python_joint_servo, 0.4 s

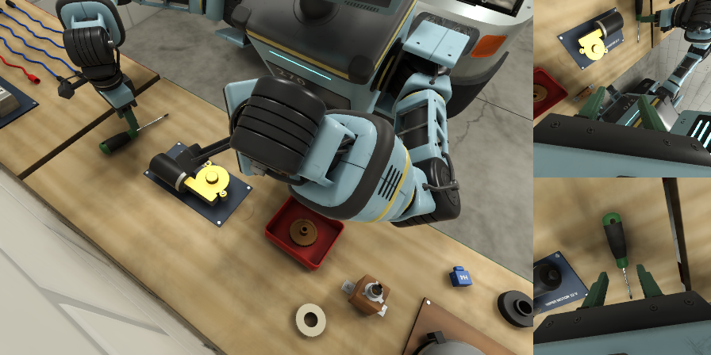R joints 140 60 -99 110 -81 93 -120, 485 -313 914, 0 -1 -100, -17 -98 1, 50. L joints 126 20 -50 74 124 -109 -143, 487 64 1136, -38 -56 -73, -46 -57 68, 58. Torso joints 322. Base. Camera 725 272 1494, -45 -28 -85, -57 82 3
right.servo_j([2.438, 1.045, -1.735, 1.920, -1.407, 1.616, -2.100])
right.gripper.move(0.050)
left.servo_j([2.199, 0.355, -0.866, 1.297, 2.160, -1.906, -2.499])
left.gripper.move(0.058)
torso.move(0.322)
base.move(0.000, 0.000, 0.000)

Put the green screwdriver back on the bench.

right.servo_j([2.572, 1.021, -1.691, 1.879, -1.287, 1.745, -2.099])
left.servo_j([2.200, 0.354, -0.866, 1.295, 2.160, -1.906, -2.499])
